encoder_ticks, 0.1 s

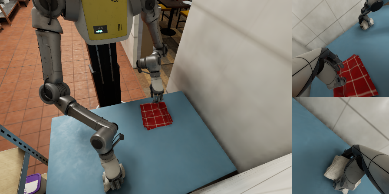R joints 26 21 -40 74 6 -54 49, 692 -200 856, 0 0 -100, 100 -4 0, 63, tips 12 11 134, 25 91 136, 6 90 135, -11 92 131. L joints -2 30 -45 133 -7 -82 45, 418 160 973, 0 0 -100, -99 14 0, 28, tips 15 -28 134, 25 -73 136, 7 -73 135, -11 -73 132. Torso joints 931. Base. Camera 872 -219 1642, -54 38 -75, 48 87 10
2346,2287,1596,2887,2115,1428,2602,63,12,11,134,25,91,136,6,90,135,-11,92,131,2020,2388,1534,3562,1969,1116,2561,28,15,-28,134,25,-73,136,7,-73,135,-11,-73,132,931,0,0,2048

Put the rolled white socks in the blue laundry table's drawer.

2346,2287,1597,2887,2115,1428,2602,44,14,22,134,25,80,136,6,79,136,-11,81,131,2020,2388,1534,3562,1969,1116,2561,29,15,-28,134,25,-73,136,7,-73,135,-11,-73,132,930,0,0,2048
